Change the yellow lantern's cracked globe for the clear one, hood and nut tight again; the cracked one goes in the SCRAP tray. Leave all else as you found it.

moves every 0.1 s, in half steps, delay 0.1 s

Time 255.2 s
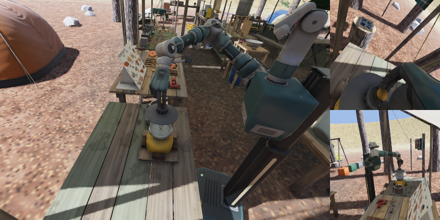C539 R505596385506600498478500403020t514525624i524560626m506560626r490543556l478542551e563535465

R503502497500472500500
R503502497502452499500t500498500i499501500m500501500
R503502497502432499500t500498500i499501500m500502500
R505502496500412500500t500496500i499503500m500503500
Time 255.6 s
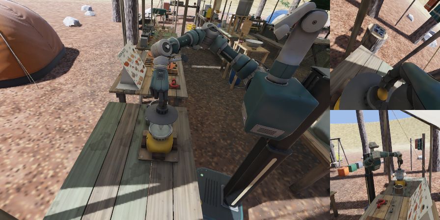C539 R505596386505600501505500400025t514523624i524563627m506563626r490543556l478542551e559540463

R505502496500398500500t500493500i500512499m500511499r500500503l500499504
R505500496502390499500t501496500i500512498m500511499r500499504l500499503
R505500496502390499500t501500500i500507499m500507499r500498507l501498506
R505500496502390499500t501503500i500501500m500501500r500499504l500499503
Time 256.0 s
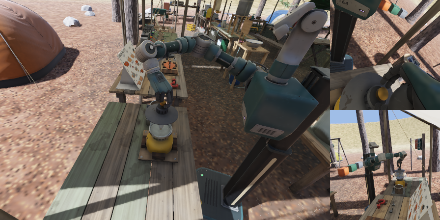C539 R506596386503600504572500431040t514518624i523574625m506573625r490542559l478541553e548549449

R506498498503392500500i500498500r500500504e479498404
R505500496503396500500r500500502l500500502e501454402
R504498499503404500500r500500502e519422402
R503498500501404502500r500500502e527426416
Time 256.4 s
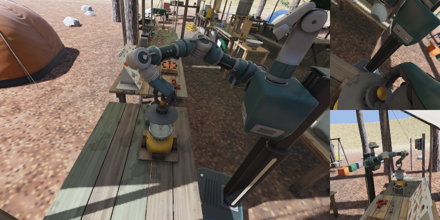C539 R506597386499600505600500501037t515521624i523572625m506572625r490541564l478540557e544547429

R503498503501396502500r500500502l501500502
R503500503502392499500
R501500502502390499500r500499501e504494515
R501500502500390500500e495508542
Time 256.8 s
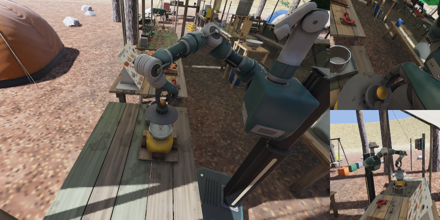C539 R506596386496600504571500570037t515521624i523572625m506572625r490541566l479540559e548535418

R500498503500392500500e494516559
R498496501498392501500e496518565
R499498498500390503500e513490564
R500498500501390502500e535456556
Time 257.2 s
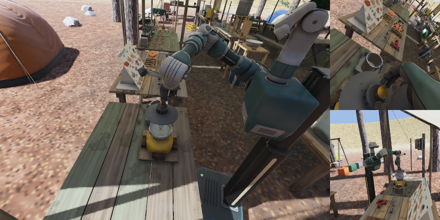C539 R506596386494600498497501600037t515521624i523572625m506572625r490540566l479540559e548538429

R500496500503392500500
R500498500501392502500
R497498500500390500500
R498500501500390500500
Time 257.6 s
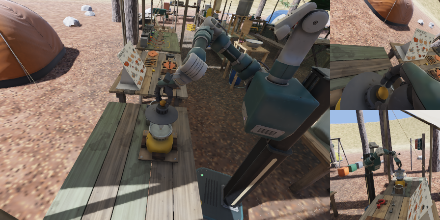C539 R505596386496600495425500566037t515521624i523572625m506572625r490540566l479540559e555532444

R499500498500392500500
R500500497500394500500
R500500497500398500500
R500500497500408500500
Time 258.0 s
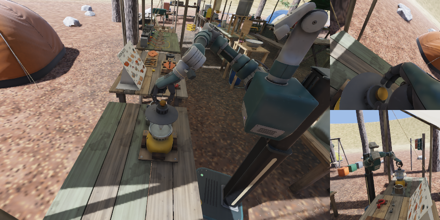C539 R505596386501600494400500492037t515521624i523572625m506572625r490540566l479540559e561540465

R497500497500426500500
R499500496500450500500
R500500497500476500500
hold
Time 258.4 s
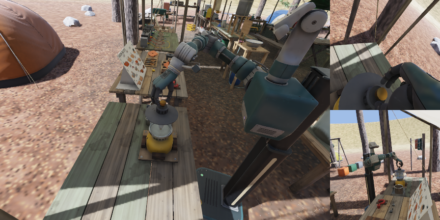C539 R505596386503600495415500447037t515521624i523572625m506572625r490540566l479540559e563550473

hold
R500500497t500502500i500499500m500497500
Rt500505500i500496500m500495500
Rm500495500
Rt500504500i500496500m500495500
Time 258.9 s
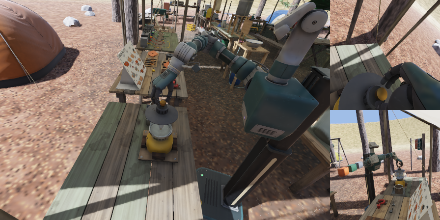C539 R505596386503600495416500446033t515522624i523571625m506570625r490540566l479540559e563550474

Rt500499500i500496500m500495500
Ri500496500m500495500
Ri500496500m500495500
Ri500496500m500495500
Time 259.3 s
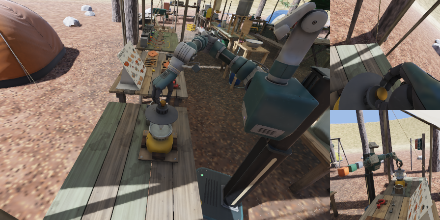C539 R505596386503600495416500446027t515523625i523566625m506564626r490540566l479540559e563550474

Ri500496500m500494500
Ri500496500m500500499
Rt500502500i501500500m500498499
Rt500509499i500498499m500495498r500500499
Rt501515497i499495498m500492497r500500497l500500497
Ri499494498m500492497
R503500497500502500500t501514496i499493498m500490496r500500497
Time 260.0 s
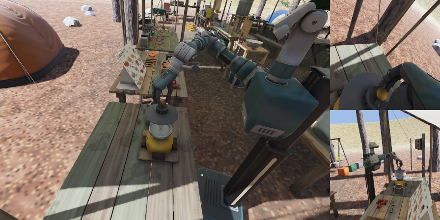C539 R505596386503600495416500446022t515525625i524562625m506561626r490540565l479540559e563550474

R503500497500520500500t501513497r500500497l501501498
R503500497500544500500l501501498
R503500497500570500500t501515497i498492498m499489496r500500497l501501498
R503500497500590500500t501514497i498493498m499490496r500500497l500500498e481460451
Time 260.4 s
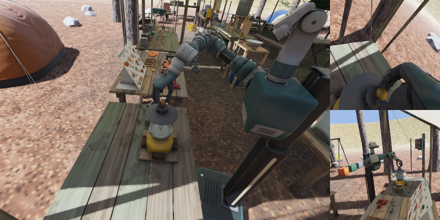C539 R505596386502600495408500460021t515525624i524562625m507561626r490540561l479540555e563548472

R505500496500602500500t502516496i498492498m499489496l500500498
R505500496499610498500t502518495m499488495r500501497l500500498
R506500495500614500500t503519495i499491497l500501498
R506502495500614500500
